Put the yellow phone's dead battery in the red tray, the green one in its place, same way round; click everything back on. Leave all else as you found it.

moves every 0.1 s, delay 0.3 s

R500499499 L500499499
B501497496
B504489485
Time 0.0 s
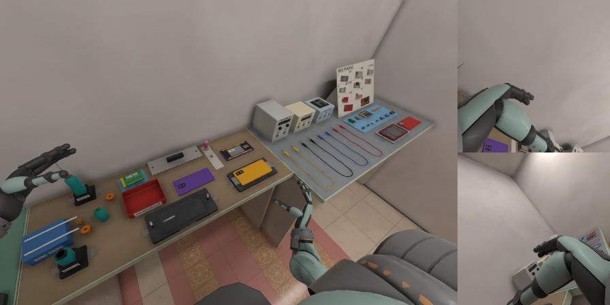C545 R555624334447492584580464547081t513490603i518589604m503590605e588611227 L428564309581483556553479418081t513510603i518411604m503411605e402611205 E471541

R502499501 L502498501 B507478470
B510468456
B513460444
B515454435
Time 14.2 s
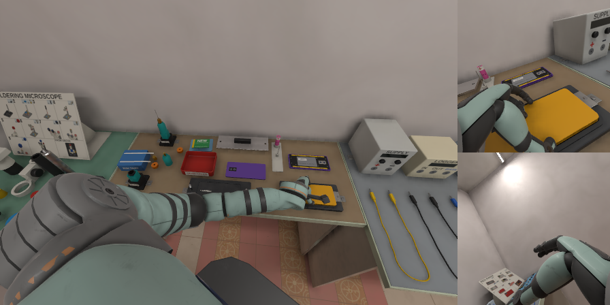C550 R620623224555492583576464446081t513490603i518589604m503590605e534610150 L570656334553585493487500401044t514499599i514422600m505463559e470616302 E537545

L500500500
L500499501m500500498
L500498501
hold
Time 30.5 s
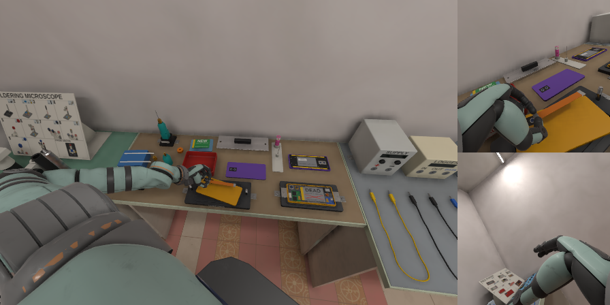C550 R620623224555492583576464446081t513490603i518589604m503590605e535610150 L475652345551584484473498404004t516472591i515450592m505462553e391579297 E537545

L500505500t500495497i501505497
Lt500497498i501503498m500500501
L500501499t499496498
Lt499495498i500504498
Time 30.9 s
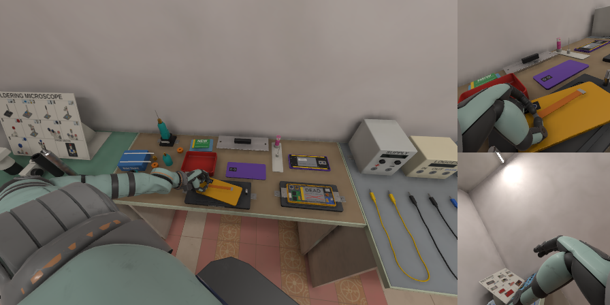C550 R620623224555492583576464446081t513490603i518589604m503590605e535610150 L473658346551584484473499404004t516472590i515450592m505462553e392582296 E537545

hold
Lt500496498
Lt500499500i500501500
Lt500501500i500499500
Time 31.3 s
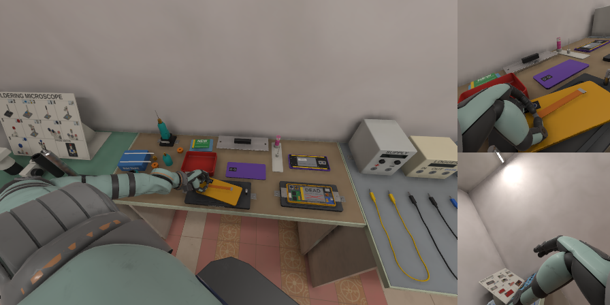C550 R620623224555492583576464446081t513490603i518589604m503590605e535610150 L473658346551585485473499404004t516473590i515450591m505462553e392582296 E537545

Lt500502500i500498500
Lt500503500i500497500
Lt500503500i500496501
Lt499507501i499492501m500500501
Lt498513501i498485501m500501504
Lt497520500i496478500m500501506
Lt496520503i497474503m500501506
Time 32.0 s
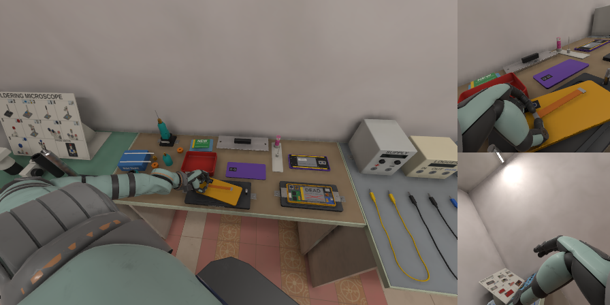C550 R620623224555492583576464446081t513490603i518589604m503590605e535610150 L473658345551585485473499404009t516476590i516447590m505462554e392582296 E537545

Lt496518502i497477503m500500505
Li498482503
Lt497508502i498487503
Lt499500502
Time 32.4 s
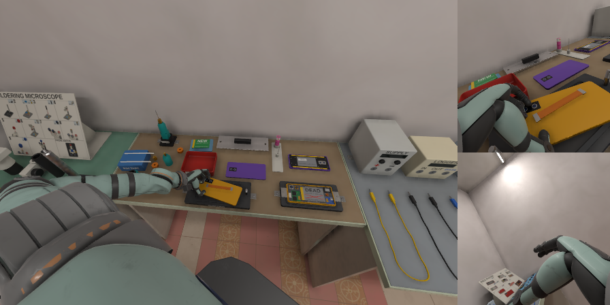C550 R620623224555492583576464446081t513490603i518589604m503590605e535610151 L473657346551585485473499404039t514496592i513426592m505464561e392582297 E537545

Lt501494501i499503502
Lt502492501i500508502m500500501
Lt501494500i500510501
L501498499i501513501
